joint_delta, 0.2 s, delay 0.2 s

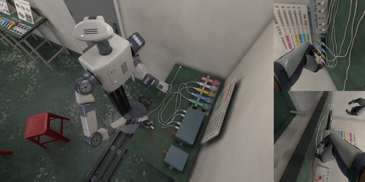R joints 36 35 -109 96 -60 -42 48, 398 -40 12, 82 1 -57, 2 100 5, 11, tips 14 29 124, 15 65 125, 7 44 74, -10 40 66, -22 39 59. L joints -34 15 -18 131 -50 -64 3, 330 290 145, 17 75 -64, -97 23 0, 16, tips 16 -25 124, 15 -68 125, 7 -44 74, -10 -40 66, -22 -40 59. Torso joints 859. Base. Camera 647 -280 1214, -41 30 -86, 73 68 -11

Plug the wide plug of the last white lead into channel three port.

R502500501498502504502500t501501500i500499500m500500500r500500499l500500500 L500500500500500500500499t500500500i500500500m500501500r500499499l500500500 B500500500
